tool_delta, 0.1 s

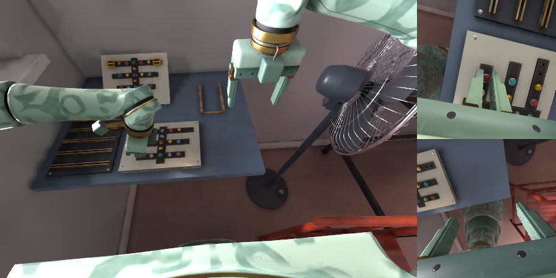R 100 264 282, 0 100 0, 100 0 8, 90. L -218 458 258, -33 94 -2, -8 -1 100, 11. Base. Camera 506, 0 83 55, 100 0 0

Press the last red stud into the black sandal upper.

R500499500 L497500505500499500489 B500500500
